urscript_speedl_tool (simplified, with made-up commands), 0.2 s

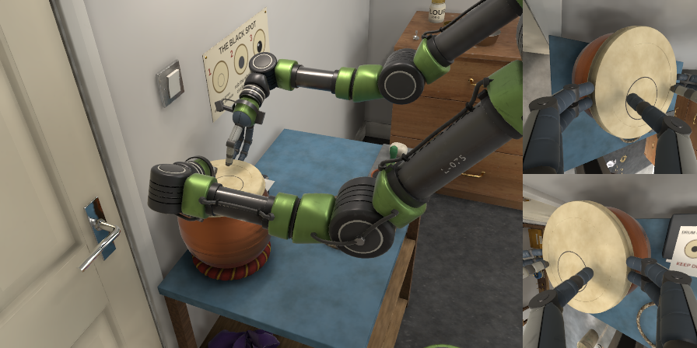R -126 689 1036, -34 87 -36, 21 45 87, 45, tips 0 -31 145, 12 30 146, -12 31 147. L -185 688 874, -3 87 50, 41 -45 80, 45, tips 0 32 145, 12 -30 146, -12 -31 147. Base. Camera 1684, -5 58 81, 100 8 0

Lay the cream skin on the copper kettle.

right: speedl(in_tool([-0.004, 0.026, 0.017, 0.00, 0.00, 0.00]), a=5)
right: rq_move(195)
right: set_thumb([0.000, 0.000, 0.000])
right: set_index([0.000, 0.000, 0.000])
right: set_middle([0.000, -0.007, 0.000])
left: speedl(in_tool([-0.007, -0.028, 0.019, 0.00, 0.00, 0.00]), a=5)
left: rq_move(194)
left: set_thumb([0.000, 0.000, 0.000])
left: set_index([0.000, -0.005, 0.000])
left: set_middle([0.000, 0.006, -0.001])
set_base([0.000, 0.000, 0.00])
